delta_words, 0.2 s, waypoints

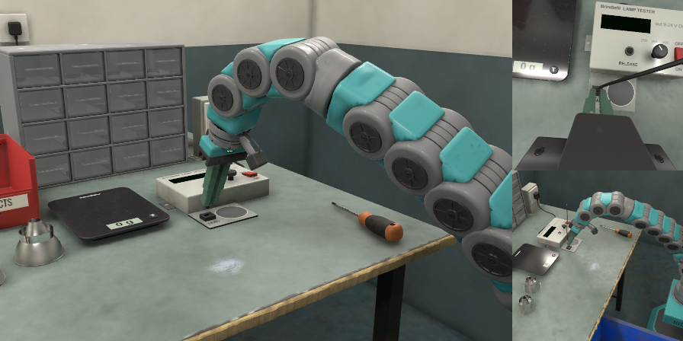R -85 345 932, -25 91 33, 81 1 59, 7. Camera 1154, 0 30 95, 100 0 0

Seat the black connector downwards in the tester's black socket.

R right 1 tipaway 0 close 7
